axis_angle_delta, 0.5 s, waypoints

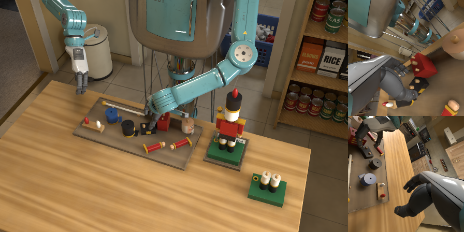R 461 -203 1081, 17 -19 -97, 74 67 0, 55, tips 15 12 124, 21 81 125, 4 82 125. L 416 45 959, 16 -27 -95, 86 51 0, 55, tips 15 -12 124, 21 -82 125, 4 -82 126. Base. Camera 1231 488 1972, -62 -27 -73, -39 92 -1

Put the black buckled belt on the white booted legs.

right position: 0.0 0.0 0.0; rotation: 0.19 0.97 0.12 0.2; gripper: 5.5; thumb: 0.0 0.0 0.0; index: 0.0 -0.1 0.0; middle: 0.0 0.0 0.0
left position: 0.4 -0.4 -3.5; rotation: 0.38 -0.16 0.91 0.1; gripper: 5.5; thumb: 0.0 0.0 0.0; index: 0.0 0.0 0.0
base: 0.0 0.0 0.0
